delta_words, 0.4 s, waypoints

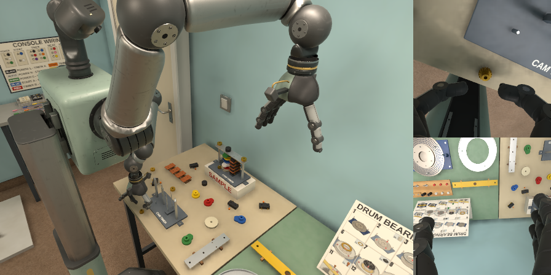R 197 313 532, 0 100 0, -64 0 77, 126, tips 0 -75 145, 23 74 147, 0 74 147, -23 74 147. L -305 899 851, 0 100 -5, 87 -3 -50, 36, tips 0 28 129, 23 -103 129, 0 -25 130, -23 -103 129. Base. Camera 939, 0 53 85, 100 0 0

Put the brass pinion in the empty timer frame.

R right 1 down 1 near 2 tipaway 0 L right 1 down 4 near 1 tipaway 0 open 1t500499500i500500500m500498500r500500500 B500500500
